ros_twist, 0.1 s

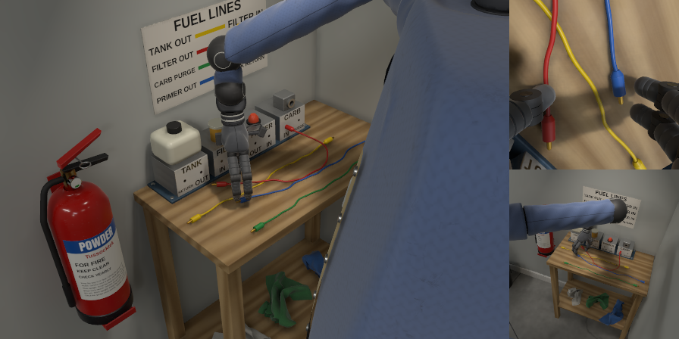R 593 -650 34, -11 16 -98, -52 83 20, 78, tips 0 -51 176, 15 50 178, -15 50 178. Base. Camera 64 424 919, 34 -75 -57, -92 -39 -4

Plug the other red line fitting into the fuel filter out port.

twist: {linear: {x: -0.072, y: -0.055, z: 0.001}, angular: {x: 0.00, y: 0.00, z: 0.00}}
gripper: {position: 0.079}
thumb: {thumb_x: 0.000, thumb_y: 0.000, thumb_z: 0.000}
index: {index_x: 0.000, index_y: 0.000, index_z: 0.000}
middle: {middle_x: 0.000, middle_y: 0.000, middle_z: 0.000}
cmd_vel: {linear: {x: 0.000, y: 0.000}, angular: {z: 0.00}}
